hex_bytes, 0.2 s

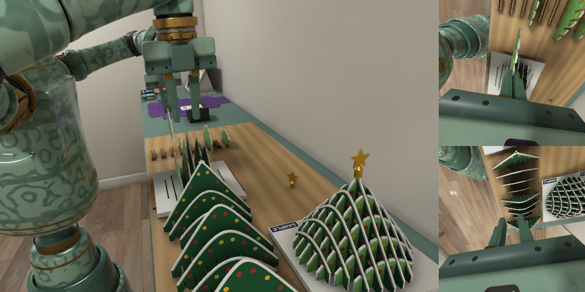R -69 134 490, -1 100 0, 96 1 28, 24. L -189 236 934, 1 100 -2, 97 0 25, 2. Base. Camera 472, -3 38 93, 100 8 0

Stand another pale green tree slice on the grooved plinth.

800800800800800800C8A5D37627F1800800800FFF800800800
